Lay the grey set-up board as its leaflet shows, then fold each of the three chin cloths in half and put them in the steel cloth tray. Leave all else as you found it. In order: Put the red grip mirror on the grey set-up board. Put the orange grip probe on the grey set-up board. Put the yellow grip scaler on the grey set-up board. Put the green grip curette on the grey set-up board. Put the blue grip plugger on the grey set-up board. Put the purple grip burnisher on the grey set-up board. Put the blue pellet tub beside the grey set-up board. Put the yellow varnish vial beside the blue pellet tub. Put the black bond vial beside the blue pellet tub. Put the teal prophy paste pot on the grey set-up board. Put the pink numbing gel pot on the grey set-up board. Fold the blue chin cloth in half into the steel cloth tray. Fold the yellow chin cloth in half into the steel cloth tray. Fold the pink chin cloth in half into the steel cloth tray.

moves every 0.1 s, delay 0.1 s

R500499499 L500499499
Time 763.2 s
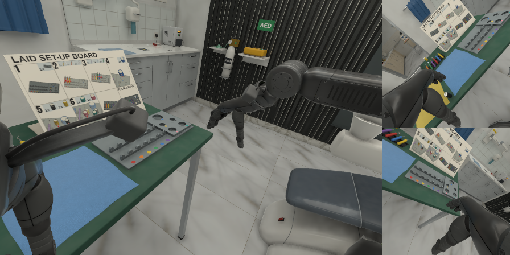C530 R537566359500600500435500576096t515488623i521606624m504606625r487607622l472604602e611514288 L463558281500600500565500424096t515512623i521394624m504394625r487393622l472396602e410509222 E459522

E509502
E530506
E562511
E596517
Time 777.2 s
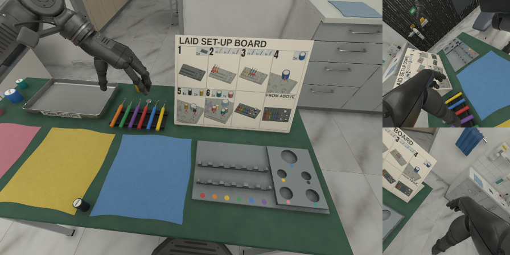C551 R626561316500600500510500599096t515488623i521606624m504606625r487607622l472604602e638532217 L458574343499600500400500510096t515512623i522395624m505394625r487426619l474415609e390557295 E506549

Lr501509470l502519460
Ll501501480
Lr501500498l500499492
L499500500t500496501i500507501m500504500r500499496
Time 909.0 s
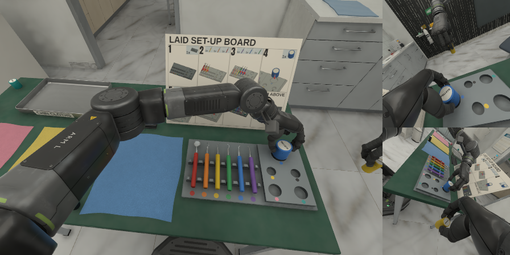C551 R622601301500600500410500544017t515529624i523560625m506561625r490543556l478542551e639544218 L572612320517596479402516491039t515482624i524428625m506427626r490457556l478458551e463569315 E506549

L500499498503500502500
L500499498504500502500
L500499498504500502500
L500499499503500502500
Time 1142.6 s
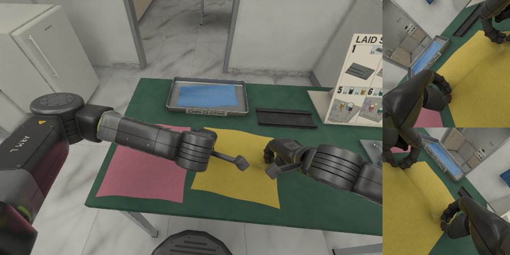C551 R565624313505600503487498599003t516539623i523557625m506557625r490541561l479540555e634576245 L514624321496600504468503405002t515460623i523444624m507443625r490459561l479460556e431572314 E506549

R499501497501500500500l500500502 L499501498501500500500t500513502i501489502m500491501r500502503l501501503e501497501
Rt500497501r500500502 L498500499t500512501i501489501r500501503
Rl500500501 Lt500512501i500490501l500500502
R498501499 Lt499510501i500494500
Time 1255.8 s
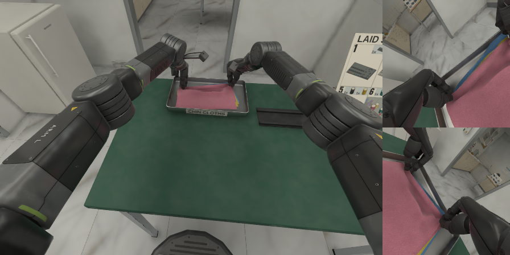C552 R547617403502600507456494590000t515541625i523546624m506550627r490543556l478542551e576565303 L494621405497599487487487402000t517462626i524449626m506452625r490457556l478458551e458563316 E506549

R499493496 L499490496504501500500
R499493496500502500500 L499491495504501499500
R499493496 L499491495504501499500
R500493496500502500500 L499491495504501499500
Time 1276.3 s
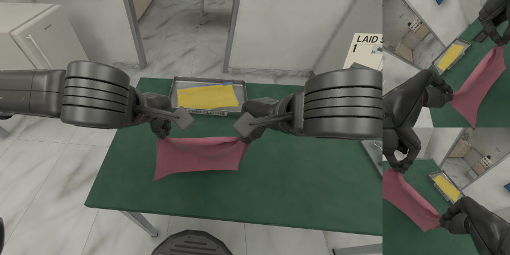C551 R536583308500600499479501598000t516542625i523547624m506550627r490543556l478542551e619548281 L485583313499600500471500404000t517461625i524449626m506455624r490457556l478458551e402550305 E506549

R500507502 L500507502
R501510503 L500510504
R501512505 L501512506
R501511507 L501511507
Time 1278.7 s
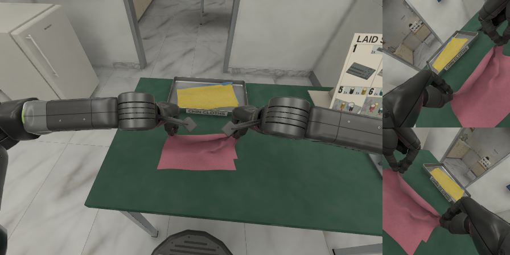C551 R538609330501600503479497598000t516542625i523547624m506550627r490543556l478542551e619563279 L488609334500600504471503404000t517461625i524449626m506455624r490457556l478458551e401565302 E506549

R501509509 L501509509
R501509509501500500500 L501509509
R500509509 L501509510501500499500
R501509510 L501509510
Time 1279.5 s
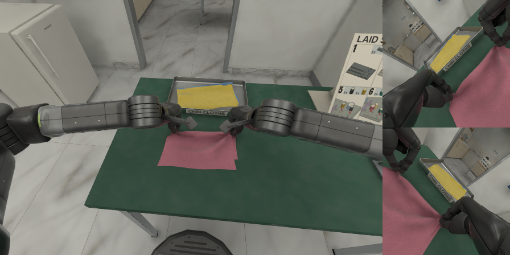C551 R539617339501600504479496598000t516542625i523547624m506550627r490543556l478542551e617567280 L489618343500600505471505404000t517461625i524449626m506455624r490457556l478458551e403569302 E506549

R501503505 L500504505
R500502502 L500502503
hold
hold
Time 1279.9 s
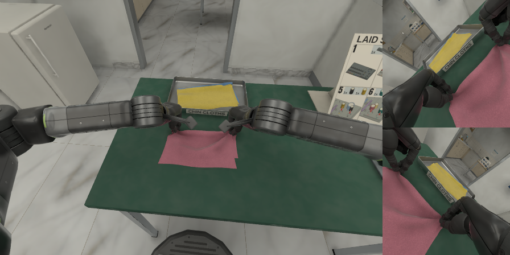C551 R540620341501600504479496598000t516542625i523547624m506550627r490543556l478542551e616567281 L489620346500600505471505404000t517461625i524449626m506455624r490457556l478458551e403570302 E506549

hold
Rt503533483i496488494m498483489r500499501l500500501 Lt502467483i494517492m499510493r500500501l500500501
Rt501514493i500503500m500497495r500498503l501498504 Lt500485493i498503498m500497498r500502503
Rt500489499i502516501m500515499r500499505l501498506 Lt498507499i499489500m501481502r500501505l501502504
Rt500484500i502517501m500519500r500499505l501498506 Lt497516500i497483500m501476503r500501505l501503507
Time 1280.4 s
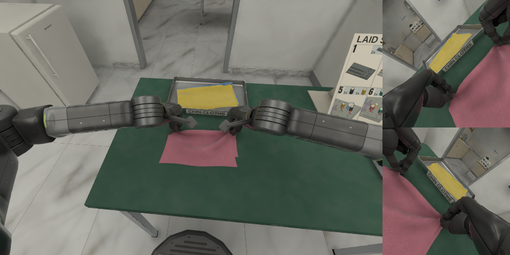C551 R540620341501600505479496598000t516543625i522550625m506551626r490542557l478541552e616567281 L489620346501600505471505404000t518460625i527448626m506454623r490458557l478458552e403570303 E506549

Rt499478501i501516501m500517500 Lt497520500i499483499m500478502r500501504
Rt499488500i499509499m500507499r500500502l501499503 Lt499511500i499490499m500491500r500500502
Rt499496500i499504499m500501499r500500502l500500502 Lt500503500i500497500m500499500r500500502l500500502
Rm500499500r500500502 Lr500500502
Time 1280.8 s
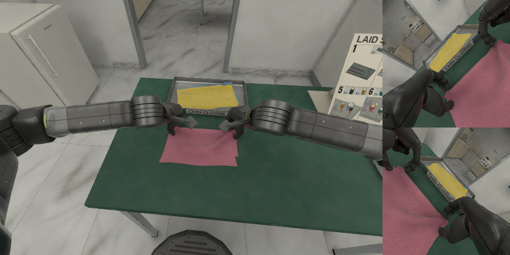C551 R540620341501600504479496598030t515524624i524568626m506570625r490541562l479539558e616567281 L489620346501600505471505404032t515476624i524430625m506429625r490459563l479461558e403570303 E506549

Rr500500502 Lm500501500r500500502
Li500501500
Rr500499501 Lr500501501
Rr500499501 Lr500501501
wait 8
R500497499 L500496499
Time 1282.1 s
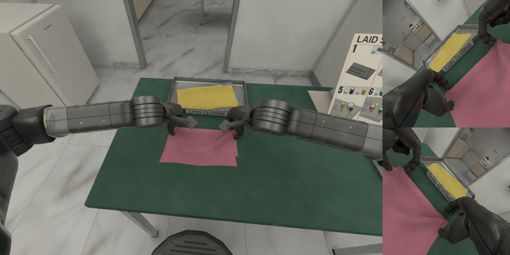C551 R540620341501600505479496598031t515524624i523569625m506569625r490540566l478539560e616567281 L489620346501600505471505404031t515476624i524431625m506431625r490460566l478461560e403570303 E506549

R499494498 L500494498
R498491495500502500500 L499491496e498493501
R496490491501503500500 L499490492
R494492487501503500500 L499491488500499501500
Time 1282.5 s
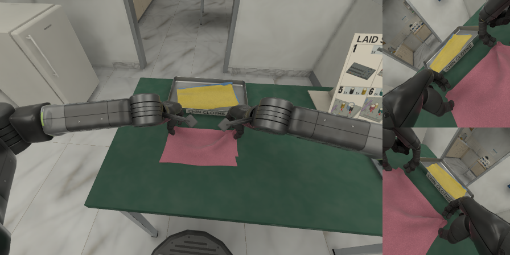C551 R539617340501600504481496598031t515524624i523570625m506569625r490540566l478539560e616567281 L489618345501600505471505404030t515476624i524431625m506431625r490460566l478461560e403569303 E506549

R494495485501504500500 L499494485501499501500
R493498482501505500500 L499497482501498500500
R493499481501504500500 L498499480501498500500
R492500480500504499500 L498500479
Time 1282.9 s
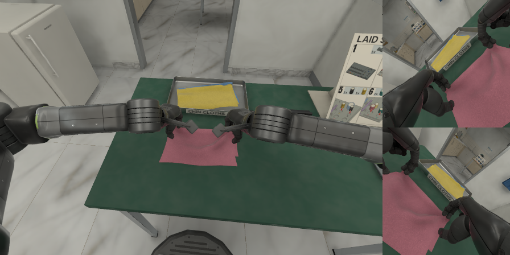C551 R536616334501600506486494599031t515524624i523570625m506569625r490540566l478539560e615568282 L488616339500600506473506404030t515476624i524431625m506431625r490460566l478461560e402568302 E506549

R492500480500504499500 L498500479501499501500
R492501481501504499500 L498501479
R493503480501504500500e493505505 L499502479501498501500e501502500
R493504481500504500500 L499504480
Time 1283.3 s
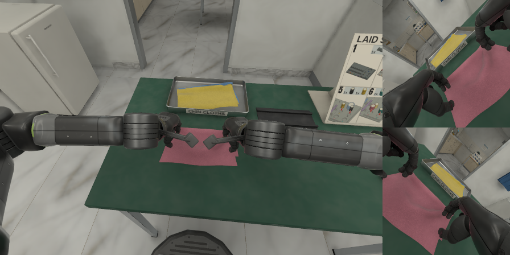C551 R533617326502600507492493599030t515524624i523570625m506569625r490540566l478539560e613570283 L487616330499600507475507404030t515476624i524431625m506431625r490460566l478461560e402570301 E506549

R495504482500503500500 L499504481
R496506484500502500500 L499506484
R497507487 L499507488
R499506492 L500506492
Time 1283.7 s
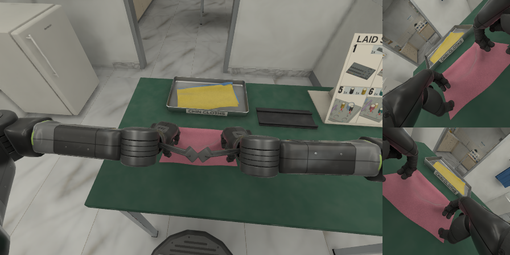C551 R531619319502600507496493600030t515524624i523570625m506569625r490540566l478539560e611573284 L487619323499600508476507403030t515476624i524431625m506431625r490460566l478461560e402572301 E506549

R500503496 L500504495
R500501497
R500500498
hold
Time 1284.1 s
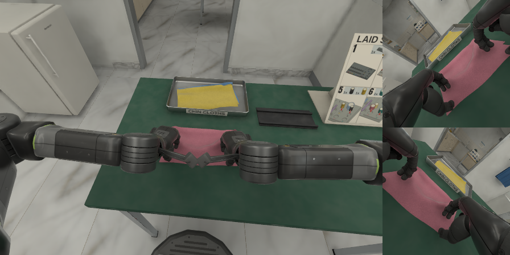C551 R531621318502600507496493600030t515524624i523570625m506569625r490540566l478539560e610575284 L487621322499600508476507403030t515476624i524431625m506431625r490460566l478461560e402573300 E506549

hold
hold
hold
R501500500
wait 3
R500499500500499499500 L499500500
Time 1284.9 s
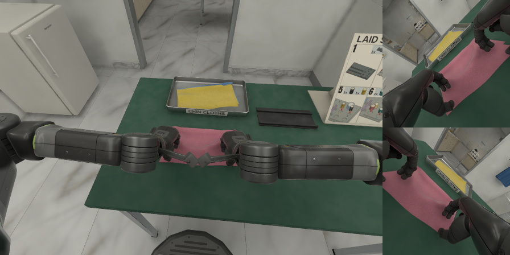C551 R531621318502600507496493600030t515524624i523570625m506569625r490540566l478539560e611575284 L487621322499600508476507403030t515476624i524431625m506431625r490460566l478461560e402573301 E506549

R501499500500498499500 L499500500500502500500
R502500500501496500500 L498500500500505500500
R503500500501494500500 L498501500500507500500
R503500501501493499500 L498501500500507501500
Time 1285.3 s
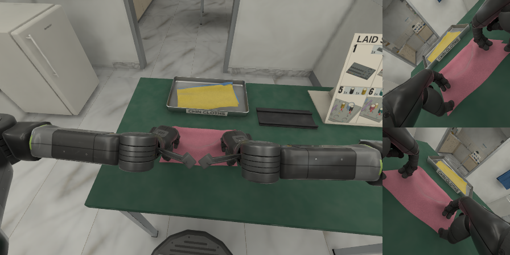C551 R532621318503600508492492599030t515524624i523570625m506569625r490540566l478539560e612574283 L486621322499600508471507404030t515476624i524431625m506431625r490460566l478461560e401573300 E506549

R504500501501494499500 L498502500500506501500
R503501501501496500500 L498502500
R502502500 L499503499
R500503500500499500500 L500503499
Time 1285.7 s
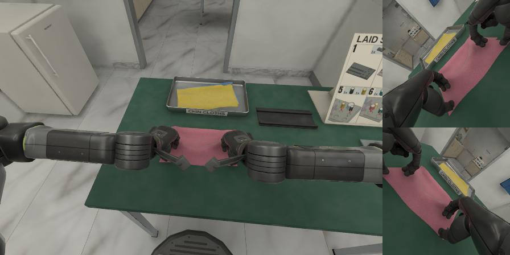C551 R533622319503600509485491598030t515524624i523570625m506569625r490540566l478539560e614573281 L485622323498600508465507407030t515476624i524431625m506431625r490460566l478461560e398572298 E506549

R500503499
L500501500
R500501499t501500500
hold
R500501500
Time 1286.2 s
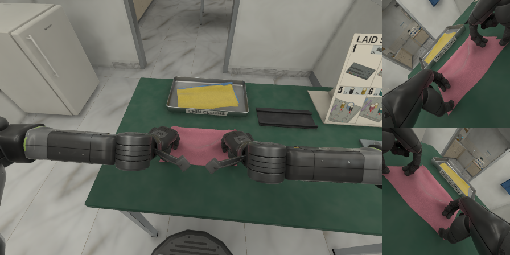C551 R533623319503600509484492598030t514525624i523570625m506569625r490540566l478539560e615574281 L485623323498600508465507407030t515476624i524431625m506431625r490460566l478461560e398572298 E506549

Lt500499500
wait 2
Rt502499500
R500501501 L500501501
R501501502 L500501503t501499500
R501501504 L501501504
R501501505 L501502505
R501501506t501502500 L501502506
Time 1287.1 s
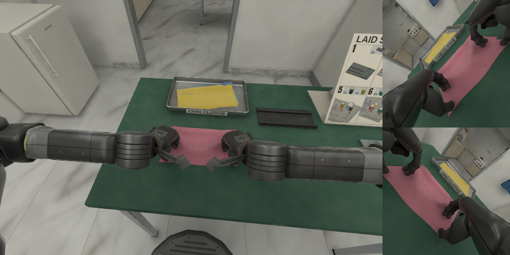C551 R533623320503600509484492598032t515523624i523570625m506569625r490540566l478539560e615574281 L486623323498600508465507407032t515478625i524431625m506431625r490460566l478461560e398572298 E506549

R501501506e500497501 L500502507501500500500t501495500
R501502506t500505500e500497501 L500502507
R501502507t500506500 L500502507t500492499
R501502506 L500502507t500490499
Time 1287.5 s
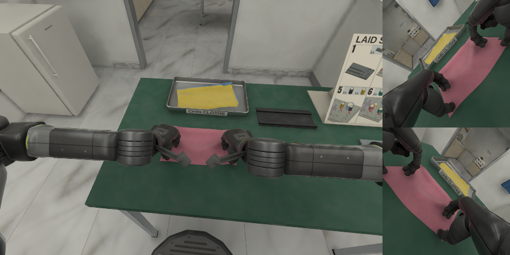C551 R534623322503600509484492598034t516520625i523570625m506569625r490540566l478539560e615573281 L486623325498600508465507407036t516481625i524431625m506431625r490460566l478461560e398572299 E506549

R502502507t499508499 L500502507t500490498
R502502507t499509499 L500502507t500491498
R502502507t499509498 L501502507
R502502506 L501501506
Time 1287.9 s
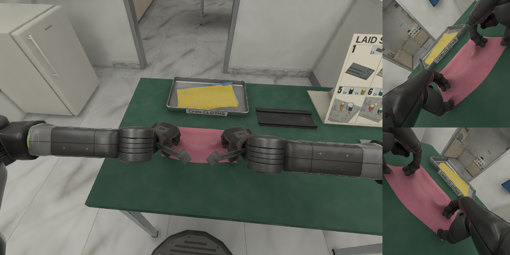C551 R534623323503600508484492598033t516522625i523570625m506569625r490540566l478539560e615572281 L486623327498600508465507407028t516474624i524431625m506431625r490460566l478461560e399572299 E506549

R501502506t499507499 L500501505
R501501505 L500501505t500498500
R501501505 L500501505e500496502
R501501505t499503499 L500501505t499499500e500496502
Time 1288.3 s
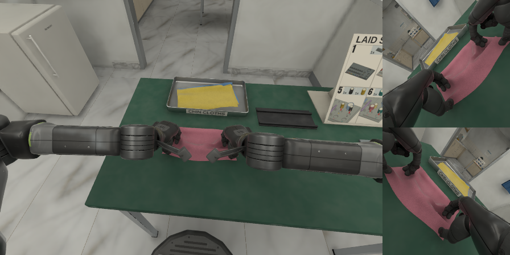C551 R534623325503600508484492598028t515526624i523570625m506569625r490540566l478539560e615572282 L486623329499600508465507407027t516473624i524431625m506431625r490460566l478461560e399572299 E506549

R501501504 L500501505e500499501
R501501503 Lt499498500
Rt499501500 Lt499498500
R501501502
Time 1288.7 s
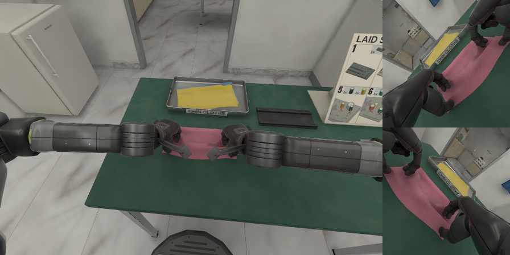C551 R534623326503600509484492598028t515527624i523570625m506569625r490540566l478539560e615572282 L486623330499600508465507407029t516475624i524431625m506431625r490460566l478461560e399571300 E506549

Rt499501500 Lt498498500
Rt499500500
R501501501
R501500501 L500501501500500500500
R501499501t499500500 L500500501
R501497501 L500498501
R500495501t499499500 L499496501
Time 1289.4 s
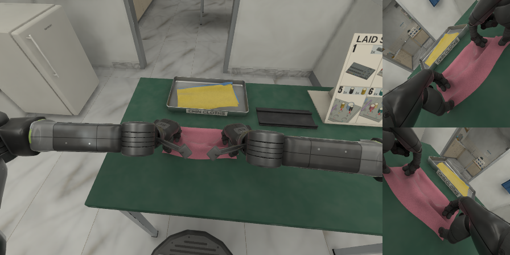C551 R534623326503600509484492598029t515526624i523570625m506569625r490540566l478539560e615572281 L487623330499600508465507407030t515475625i524431625m506431625r490460566l478461560e399571300 E506549

R499494502499500500500 L500494501500500500500t500500499
R499495503498500501500t500499500 L501494502499500500500t501502500
R500496504498500501500t501499500 L501495503498500500500
R501498504498500500500 L501497503498500500500
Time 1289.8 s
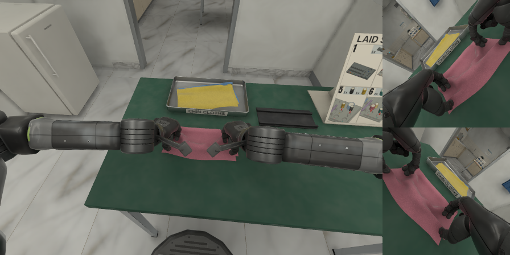C551 R534621327503600507484493598029t514525624i523570625m506569625r490540566l478539560e615571282 L487621331499600507465506407029t514474624i524431625m506431625r490460566l478461560e399570300 E506549

R500498504 L501497502
R500498502499500500500 L501498501499500500500
hold
hold
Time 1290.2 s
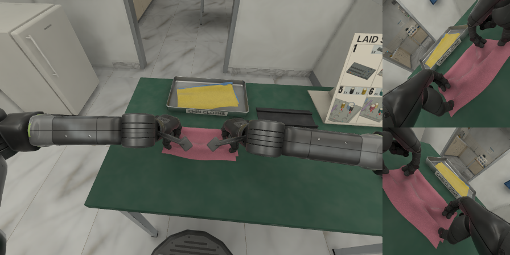C551 R534620329502600505484495599030t515524624i523570625m506569625r490540566l478539560e614570282 L487620332498600505465504406030t515476624i524431625m506431625r490460566l478461560e399569300 E506549

hold
hold
R501500499500499500500
R502500498500497500500 L499500500
R504500498500495500500 L499502500499500500500
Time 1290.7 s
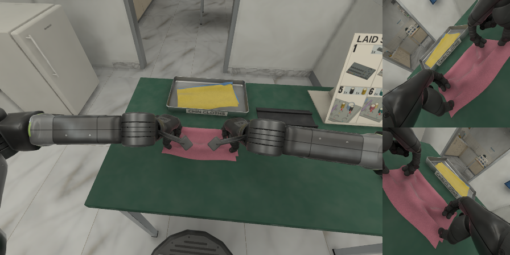C551 R535620329502600505483496598030t515524624i523570625m506569625r490540566l478539560e615570282 L487620332499600505465504406030t515476624i524431625m506431625r490460566l478461560e400569300 E506549

R506500497500493500500 L500503500
R507500497500491500500 L500503501499500500500
R507500497500491500500 L500503501499500500500
R506502498500493500500 L500503500499500500500
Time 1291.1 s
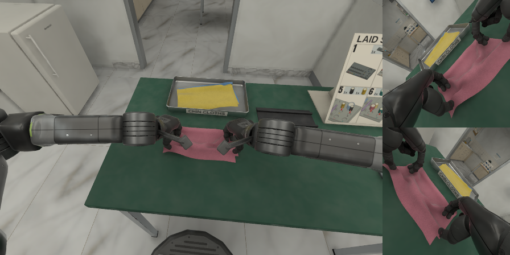C551 R537621328502600505472496596030t515524624i523570625m506569625r490540566l478539560e618569279 L487622333498600503465502406030t515476624i524431625m506431625r490460566l478461560e399569300 E506549

R504504498499495500500 L500503499499500500500
R503505499e502497498 L500502500
R501504499 L500502500
R500503500
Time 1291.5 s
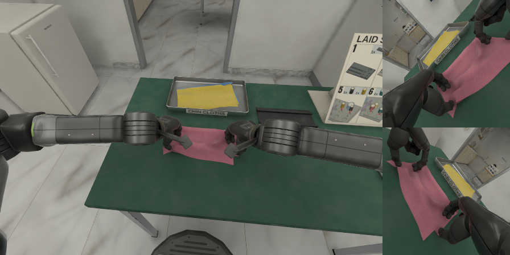C551 R539623328502600504467497594030t515524624i523570625m506569625r490540566l478539560e621567276 L487623333498600502465501406030t515476624i524431625m506431625r490460566l478461560e400570300 E506549

L499502499
hold
Rt500500501 Lt501500500
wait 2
R500503500500501500500t500497500i500503500m500503500 Lt501503500i499497500m500497500
Rt500490500i500509500m500509500 L500502501t501510500i499490500m500490500
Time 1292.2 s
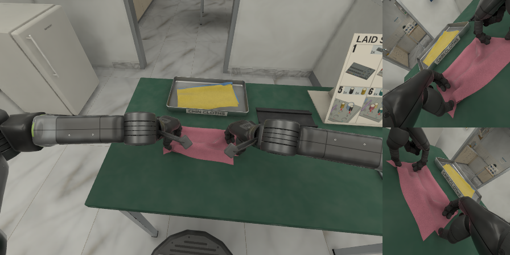C551 R539623328502600504467497594030t515524625i523570625m506569625r490540566l478539560e621567277 L487623333498600502465501406030t515476624i524431625m506431625r490460566l478461560e400570300 E506549

R501503501500503500500t500488500 L500502502500499500500t501512500i499488500m500489500
R501502501500504500500t500487500 L500502502500498500500t501512500i500489500m500490500
R501502501500505500500t500487500 L499502502500497501500t501509500m500494500
R501502501500505500500t500488500 L499501501500497501500
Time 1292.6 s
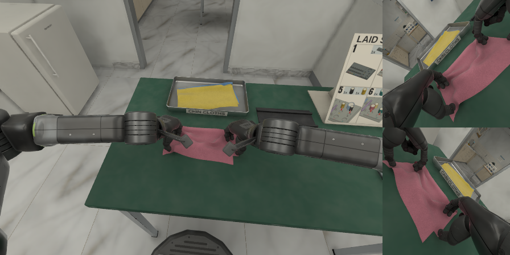C551 R539623329502600504470497595043t515520624i523578625m506578625r490540566l478539560e620568277 L487623334499600502466501406049t515485624i523420625m506420625r490460566l478461560e400570300 E506549

R501502501500505500500t500490500 L500501501500497500500t500501500
R501502501500504500500t500491500 L500501502t500491500i500503500m500503500r500500499l500500499
R501502500500504500500t500492501 L500501502499498500500t501481498i500508499m500507499r500500497l501500498
R500502500500504500500 L499501502500498501500t502473495i500512499m500511498l501500497
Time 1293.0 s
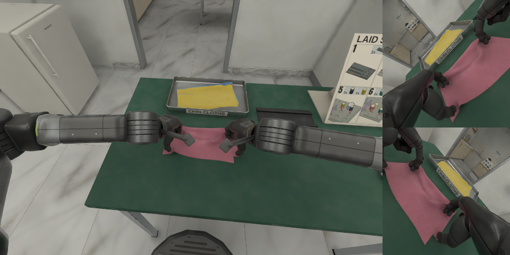C551 R539623330502600504476497597050t515514624i523578625m506578625r490540566l478539560e619568278 L487623334498600502469501405053t515487624i523419625m506419625r490460566l478461559e401570301 E506549

Rt500497501 Lt502477495i500510499m500510498r500500497
Rt501505500i500498500m500497500r500500499l501500499 L500501500500499500500t500491499r500500497l501499497
R501502498500501500500t501512499i500495500m500495499r500500497l501500497 Lt499502502m500503501r500500497
Rt501516498i500493499m500494498 Lt499506503m500501502r500500497l500500498
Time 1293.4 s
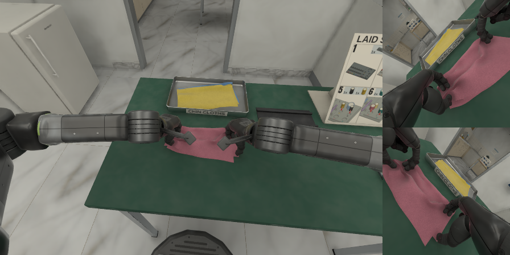C551 R539623330502600503480497598050t514513624i523578625m506578625r490540565l478539559e618569279 L487623335498600502471501404017t517462620i523430624m506431623r490460562l479461556e401570301 E506549

Rt501513498m500496499r500500497l501500497 Lt499505502i500501501r500499497l500500498
Rt501497500i500505500m500505501r500500502l500500502 Lt499504502i500501501l500499498
Rt500492501r500500502l500500502 Lr499498500l500499500
Rt500490501i500505501r500500502 Lt500503501r499499502l500500501
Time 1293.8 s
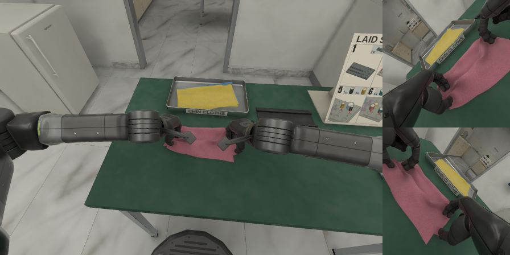C551 R539623330502600503480497598036t515522623i523573624m506573624r490540563l479539557e618569279 L487623335498600502471501404021t516467623i523431625m506432625r490459558l479460553e401571301 E506549

Rt500490501r500500502l500500501 Lr500500503l500500502
R500502498t500490501l500500501 Lr500501503l500501503
hold
Rt501491501 Lr500500502l501500502
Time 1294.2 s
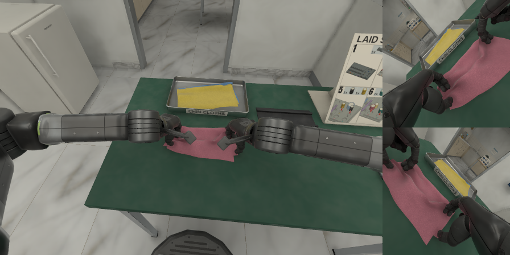C551 R539623331502600504480497598045t515518624i523578625m506578625r490540566l479539559e618569279 L487623335498600502471501404021t516467623i523432625m506432625r490459561l478460555e402570301 E506549

Rt501491501 Lt499503501i498491501m498491501l501500501
Rt501491501 Li497485501m498488502
Li498485501m498485503
Rt501491500 Li499488501m499485502
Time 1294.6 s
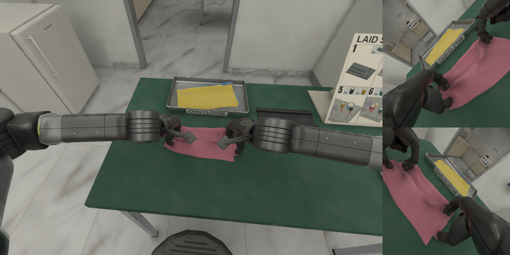C551 R539623331502600504480497598047t515516625i523578625m506578625r490540566l478539559e618569279 L487623335498600502471501404028t515468624i521426626m505425625r490459563l479461557e402570301 E506549

Lt500502500i500492500m500485501
Li500494500m500485501
Li500495500m500486500
Li500496500m500486499
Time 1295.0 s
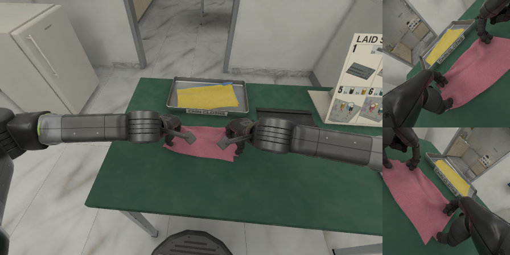C551 R539623331502600504480497598049t515514624i523578625m506578625r490540566l478539559e618569279 L487623335498600502471502404042t515470624i521412626m504414626r490459563l479461557e402570301 E506549

Li500496500m500487499
Rt500494500 Li500497500
Li500497500
Li500497500
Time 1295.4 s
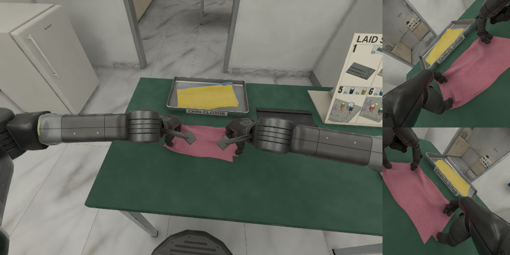C551 R539623331502600504480497598049t515514624i523578625m506578625r490540566l478539559e618569279 L487623335498600502471501404051t515469624i521407626m504401625r490459563l479461557e402570301 E506549

Li500497500
Ri498510500m498510500 Li500496500
Ri497513500m498513501 Li500496500
Ri498512500m498512500 Li500495499
hold
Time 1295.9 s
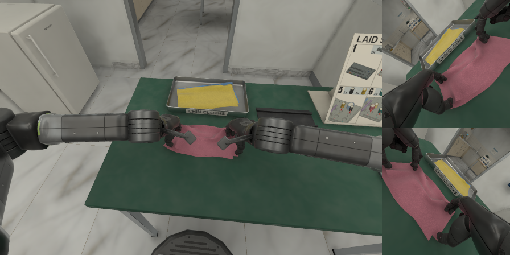C551 R539623331502600504480497598060t515514624i521589626m505589626r490540566l478539559e618569279 L487623335498600502471501404054t515469624i521401626m504400625r490459563l479461557e402570301 E506549

Ri500503500
Rm500501500
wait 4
R501501498 L500500500
R501498498 L500497500
R500494499 L500493502
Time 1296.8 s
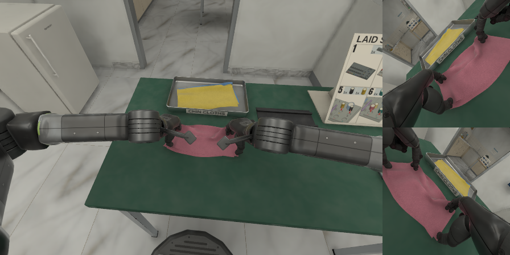C551 R539623331502600504480497598064t515514624i521593626m504593625r490540566l478539559e618569279 L487623335498600501471501404055t515469624i521398625m504400625r490459563l479461557e402570301 E506549

R500490502500500500500 L500489503
R499489505 L500489506
R499491508 L500491508
R498493509 L500492510
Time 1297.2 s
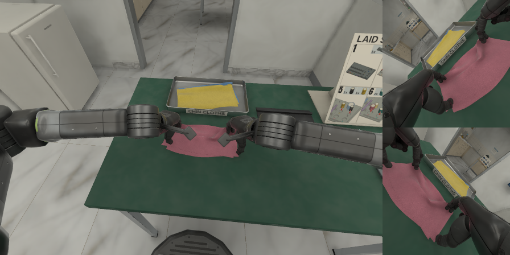C551 R539620331502600503480497598070t515509624i521593626m504593625r490540566l478539559e618567279 L487620336498600501471501404058t515470624i521398625m504398625r490459563l479461557e402569302 E506549

R498494510500501500500 L500493511e502493503
R498495511500503500500 L501494512e501494503
R499496511499504500500 L500496512500501500500e503494503
R498497512499504500500 L500498513e502497502
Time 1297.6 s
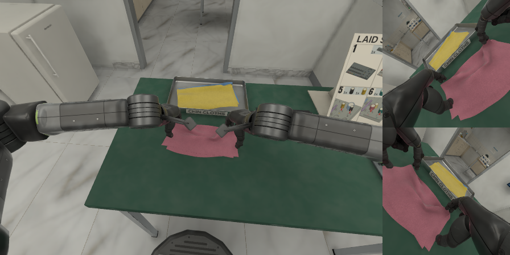C551 R538618336502600503482498598070t515508624i521593626m504593625r490540566l478539559e616566282 L487618341498600501471501404058t515470624i521398625m504398625r490459563l479461557e402567303 E506549

R498497512500503500500 L500498514
R498499511500503500500 L500499511
R499499509500503500500 L500499509
R499499506 L500499506500501500500
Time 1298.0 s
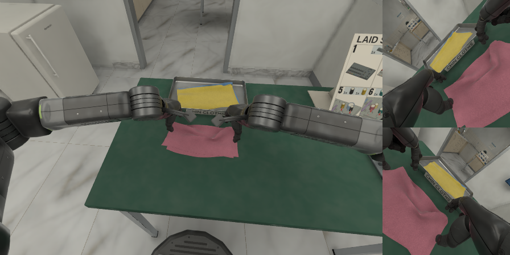C551 R538617341502600502487499599070t515508624i521593626m504593625r490540566l478539559e613566284 L487617347498600501470500404058t515470624i521398625m504398625r490459563l479461557e403566304 E506549

R499499503500501500500 L500499504
hold
hold
hold
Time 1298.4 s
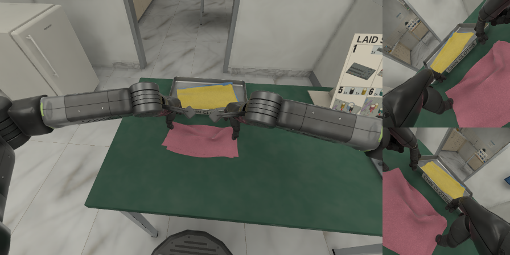C551 R537617343502600501489499599070t515508624i521593626m504593625r490540566l478539559e612566285 L487617349498600501470500405058t515470624i521398625m504398625r490459563l479461557e404566304 E506549

hold
Lt499508500i501495498m500507500
Lt501493500i501497499m500512500
Lt501489500i501497499m500511500
Li500497499
Li500498499
